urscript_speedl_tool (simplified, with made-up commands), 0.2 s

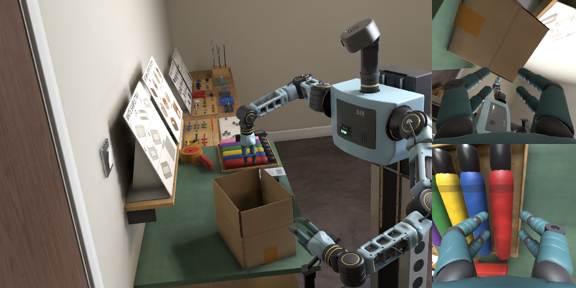R 54 898 2070, -1 98 22, 6 22 -97, 50, tips 18 -33 131, 19 33 131, -19 33 131, -19 -33 131. L 167 802 1259, -44 0 90, -45 -87 -22, 44, tips 18 30 131, 19 -30 131, -19 -30 131, -19 30 131. Base. Camera 1756, -4 37 93, 99 11 0

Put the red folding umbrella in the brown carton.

right: speedl(in_tool([0.001, -0.002, 0.049, 0.00, 0.00, 0.00]), a=5)
right: rq_move(141)
right: set_thumb([0.000, 0.000, 0.000])
right: set_index([0.000, 0.000, 0.000])
right: set_middle([0.000, 0.000, 0.000])
right: set_ring([0.000, 0.000, 0.000])
left: speedl(in_tool([0.000, 0.000, 0.000, 0.00, 0.00, 0.00]), a=5)
left: rq_move(154)
left: set_thumb([0.000, 0.000, 0.000])
left: set_index([0.000, 0.000, 0.000])
left: set_middle([0.000, 0.000, 0.000])
left: set_ring([0.000, 0.000, 0.000])
set_base([0.000, 0.000, 0.00])
